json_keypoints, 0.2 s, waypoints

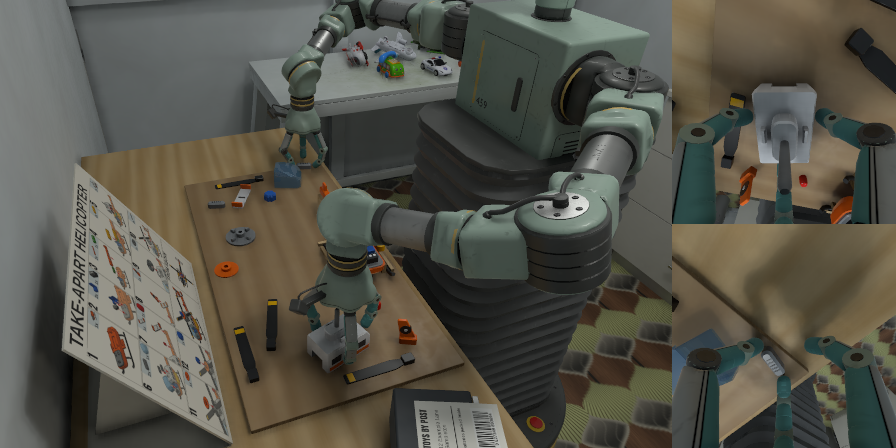R 360 -407 26, 0 0 -100, -97 -23 0, 54, tips 0 -35 146, 31 17 147, -31 17 146. L 497 209 41, 1 0 -100, 73 -68 0, 79, tips 0 48 147, 41 -24 147, -41 -24 146. Base. Camera 734 745 686, -31 -75 -58, -93 37 2
{"right": {"points": [360.2, -407.2, 146.2, 396.0, -398.6, 26.2, 323.9, -415.6, 26.3], "thumb": [0.0, -34.9, 146.2], "index": [30.5, 17.3, 147.0], "middle": [-30.5, 17.4, 146.4]}, "left": {"points": [496.1, 208.7, 161.1, 533.3, 175.3, 41.3, 460.4, 242.6, 40.9], "thumb": [0.0, 48.0, 146.6], "index": [40.9, -23.9, 146.5], "middle": [-41.0, -23.9, 146.4]}, "base": [0.0, 0.0, 0.000]}

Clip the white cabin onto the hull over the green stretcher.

{"right": {"points": [360.5, -406.8, 146.5, 394.7, -398.6, 26.4, 325.9, -414.8, 26.5], "thumb": [0.0, -31.5, 146.2], "index": [28.2, 15.9, 146.5], "middle": [-27.1, 15.4, 146.4]}, "left": {"points": [496.1, 208.7, 161.0, 532.5, 176.0, 41.2, 461.3, 241.9, 40.9], "thumb": [0.0, 45.6, 146.6], "index": [39.1, -22.5, 146.5], "middle": [-39.1, -22.5, 146.4]}, "base": [0.1, 0.1, 0.000]}
